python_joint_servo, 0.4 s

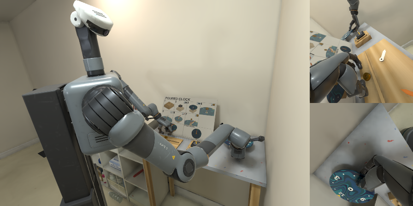R joints 33 4 -20 63 36 -56 149, 712 -16 53, 62 75 -24, -16 -18 -97, 1, tips 17 35 124, 24 53 125, 6 53 125, -13 54 121. L joints 16 96 -69 121 52 -5 11, 402 336 32, 1 -1 -100, -74 67 -1, 19, tips 17 -22 107, 26 -70 109, 6 -44 75, -13 -40 67. Torso joints 777. Base. Camera 105 -595 592, 24 92 -30, 95 -28 -11
right.servo_j([0.579, 0.077, -0.348, 1.100, 0.627, -0.984, 2.600])
right.gripper.move(0.001)
right.move_thumb(0.017, 0.035, 0.124)
right.move_index(0.024, 0.053, 0.125)
right.move_middle(0.006, 0.053, 0.125)
right.move_ring(-0.013, 0.054, 0.121)
left.servo_j([0.283, 1.673, -1.202, 2.106, 0.908, -0.079, 0.195])
left.gripper.move(0.019)
left.move_thumb(0.017, -0.022, 0.107)
left.move_index(0.026, -0.070, 0.109)
left.move_middle(0.006, -0.044, 0.075)
left.move_ring(-0.013, -0.040, 0.067)
torso.move(0.777)
base.move(0.000, 0.000, 0.000)

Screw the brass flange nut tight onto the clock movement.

right.servo_j([0.531, 0.080, -0.326, 1.146, 0.667, -0.913, 2.536])
right.gripper.move(0.000)
right.move_thumb(0.021, 0.067, 0.110)
right.move_index(0.023, 0.038, 0.118)
right.move_middle(0.006, 0.047, 0.120)
right.move_ring(-0.013, 0.050, 0.119)
left.servo_j([0.285, 1.671, -1.202, 2.106, 0.910, -0.082, 0.194])
left.gripper.move(0.018)
left.move_thumb(0.017, -0.023, 0.107)
left.move_index(0.026, -0.071, 0.109)
left.move_ring(-0.013, -0.041, 0.067)
